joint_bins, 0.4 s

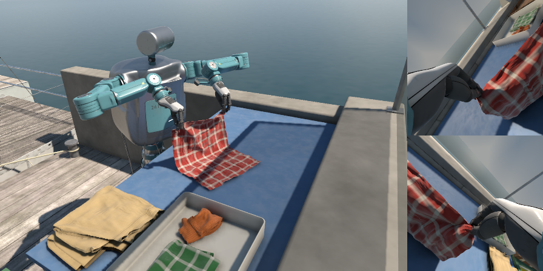R joints 107 45 -81 134 54 -89 79, 488 -126 219, 20 0 -98, 97 14 19, 0, tips 13 44 123, 22 48 125, 4 45 124. L joints 115 49 -89 135 56 -84 80, 487 146 219, 20 0 -98, -97 13 -19, 0, tips 14 -47 123, 21 -50 126, 4 -46 125. Torso joints 228. Base. Camera 1420 -773 752, -68 57 -46, 65 76 -3

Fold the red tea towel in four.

127 122 121 105 126 141 118 0 128 128 128 128 128 128 128 128 128 121 126 126 105 126 142 112 0 128 128 128 128 128 128 128 128 128 128 128 128 128
